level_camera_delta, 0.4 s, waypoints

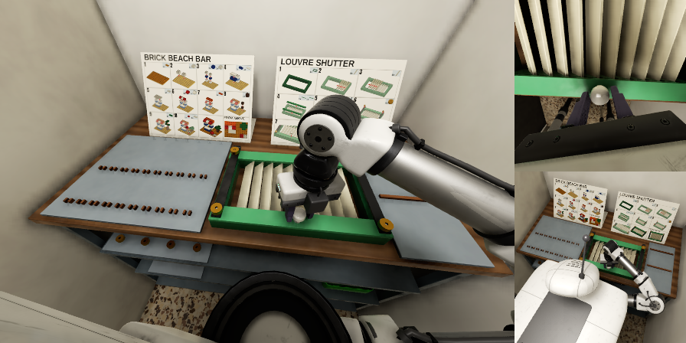R 95 348 205, 0 100 0, 98 0 17, 38. Base. Camera 1240, 0 72 70, 100 0 0

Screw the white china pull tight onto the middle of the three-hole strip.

R500501500501453499481 B500500500
